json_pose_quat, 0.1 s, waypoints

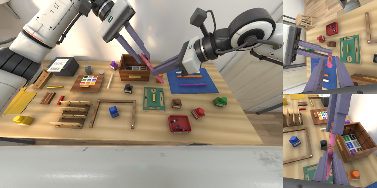R 441 -58 182, 30 64 -71, 90 -43 0, 12. L 465 -6 230, -30 -64 -71, -8 76 -65, 29. Base. Head 0 56. Camera 141 0 453, 56 0 -83, 0 -100 0
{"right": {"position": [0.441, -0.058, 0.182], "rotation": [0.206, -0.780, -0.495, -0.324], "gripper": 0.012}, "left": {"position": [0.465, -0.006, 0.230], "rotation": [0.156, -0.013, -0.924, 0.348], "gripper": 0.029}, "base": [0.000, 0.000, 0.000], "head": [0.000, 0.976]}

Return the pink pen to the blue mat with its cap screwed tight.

{"right": {"rotation": [0.206, -0.781, -0.494, -0.322], "gripper": 0.000}, "left": {"position": [0.466, -0.006, 0.230], "rotation": [0.173, 0.037, -0.924, 0.338]}, "head": [-0.002, 0.976]}
